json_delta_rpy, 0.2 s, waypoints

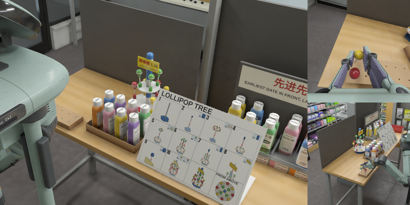R 558 348 97, 81 -10 -57, 1 -98 18, 24. Base. Camera -383 -745 946, 74 39 -55, 49 -87 4

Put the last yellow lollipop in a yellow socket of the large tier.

{"arm": {"position": {"x": 1.5, "y": -2.5, "z": 22.6}, "rotation": {"roll": 0.0, "pitch": -0.2, "yaw": -0.5}, "grip": 0.13}, "base": {"forward": -0.1, "left": 0.0, "turn_left": 0.0}}
